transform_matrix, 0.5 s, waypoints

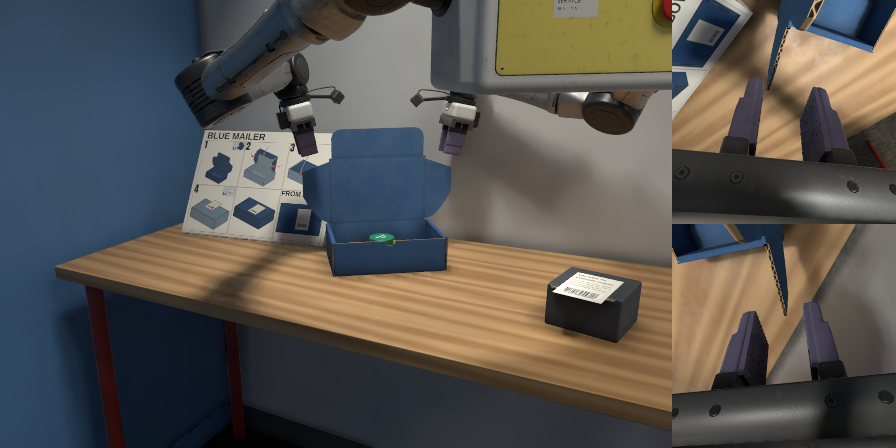R 597 -57 245, 1 21 -98, 100 -4 0, 32. L 597 277 256, 1 -21 -98, -100 -8 1, 32. Camera -689 383 437, 96 -12 -27, -14 -99 -2
right matrix: 0.036 0.999 0.008 0.597 0.978 -0.037 0.207 -0.057 0.207 0.001 -0.978 0.245; gripper: 0.032
left matrix: 0.077 -0.997 0.008 0.597 -0.974 -0.077 -0.212 0.277 0.212 0.008 -0.977 0.256; gripper: 0.032

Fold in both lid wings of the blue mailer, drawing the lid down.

right matrix: 0.035 0.999 0.008 0.597 0.977 -0.036 0.209 -0.057 0.209 0.000 -0.978 0.244
left matrix: -0.035 -0.999 -0.008 0.609 -0.977 0.036 -0.211 0.284 0.211 0.000 -0.978 0.244
